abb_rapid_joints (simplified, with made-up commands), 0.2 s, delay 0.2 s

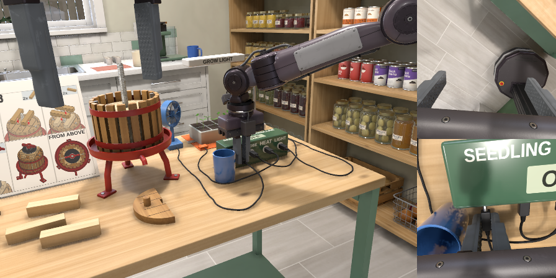R joints 20 -5 -8 53 6 -73 37, 530 -145 45, 0 0 -100, -55 -84 0, 12. L joints -34 115 19 115 -65 11 128, 404 380 353, 0 0 -100, 0 -100 0, 110. Torso joints 931. Camera 166 592 399, 50 -79 -34, -85 -52 -5
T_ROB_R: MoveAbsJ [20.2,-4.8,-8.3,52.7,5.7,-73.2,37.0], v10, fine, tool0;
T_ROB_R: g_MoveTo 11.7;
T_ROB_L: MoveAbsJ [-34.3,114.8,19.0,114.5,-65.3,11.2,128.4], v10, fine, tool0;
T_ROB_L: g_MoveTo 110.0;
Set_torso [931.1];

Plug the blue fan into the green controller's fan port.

T_ROB_R: MoveAbsJ [22.9,-4.6,-7.1,49.2,5.0,-72.4,36.6], v80, fine, tool0;
T_ROB_R: g_MoveTo 0.0;
T_ROB_L: MoveAbsJ [-34.4,114.9,19.0,114.5,-65.3,11.2,128.4], v10, fine, tool0;
